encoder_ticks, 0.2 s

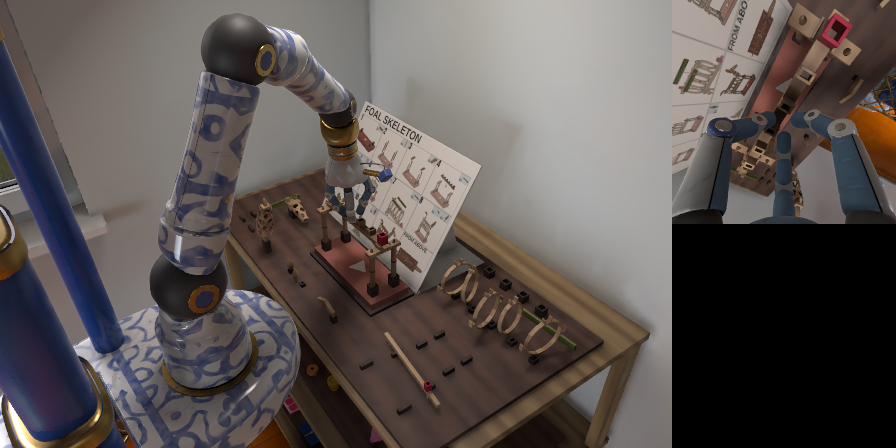R joints 1 20 23 112 -14 45 -143, 474 123 188, 9 -1 -100, -99 14 -9, 20, tips 0 -19 145, 15 9 145, -14 8 145. Torso joints 508. Base. Camera -122 -633 833, 48 66 -57, 78 -62 -6
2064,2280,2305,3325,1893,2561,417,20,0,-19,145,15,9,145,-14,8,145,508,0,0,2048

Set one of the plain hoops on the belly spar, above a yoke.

2071,2246,2304,3307,1920,2606,446,0,0,-3,138,-6,-3,132,7,-4,132,508,0,0,2048
